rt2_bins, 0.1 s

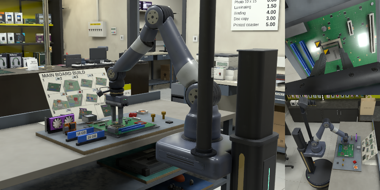R 495 75 61, 0 0 -100, 100 0 0, 36. Base. Camera -766 1138 469, 71 -69 -17, -70 -72 0

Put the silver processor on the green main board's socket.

0 129 129 127 128 128 128 182 128 128 128
